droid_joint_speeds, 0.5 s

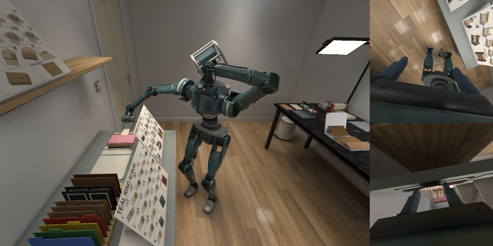R joints 60 74 -116 43 17 69 -129, 422 -574 862, 62 59 -51, -71 70 -4, 55. L joints 152 42 -110 111 139 -97 64, 313 163 1270, 0 0 -100, 0 -100 0, 110. Torso joints 439. Base. Camera 1031 640 1649, -66 -57 -50, -66 75 2

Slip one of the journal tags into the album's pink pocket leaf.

[-0.01, -0.02, 0.01, 0.00, 0.02, 0.00, -0.01, 0.55, 0.00, 0.00, 0.00, 0.00, 0.00, 0.00, 0.00, 0.00, 0.000, 0.000, 0.000, 0.000]
